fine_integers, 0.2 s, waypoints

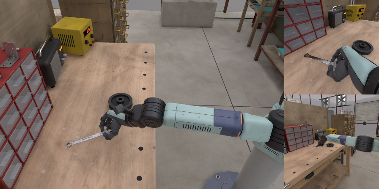R 442 684 55, 18 61 -77, 96 -28 0, 5, tips 18 32 107, 18 59 108, 7 45 64, -10 42 57, -22 41 52. Camera -49 944 705, 56 -52 -65, -68 -73 0
44227,68426,5459,-20980,-15777,-7558,526,1829,3181,10673,1813,5942,10796,653,4471,6412,-986,4239,5730,-2198,4132,5208

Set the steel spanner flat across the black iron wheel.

44243,68481,5873,-20832,-15662,-7765,0,1829,3681,10273,2013,5142,10396,655,4487,6325,-1067,4285,5657,-2173,4186,5114
